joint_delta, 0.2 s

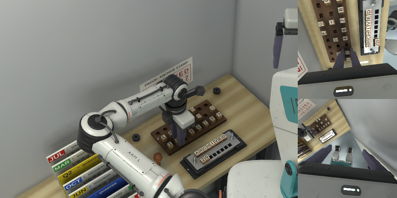R joints 145 0 -119 52 149 -107 46, 440 -32 1188, 0 0 -100, 0 -100 0, 128. L joints 112 57 -122 105 98 -74 -8, 449 309 813, 0 -1 -100, -77 -64 0, 22. Torso joints 269. Camera -490 201 2149, 63 13 -76, 10 -99 -9

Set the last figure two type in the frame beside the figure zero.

L501500500501500500501478
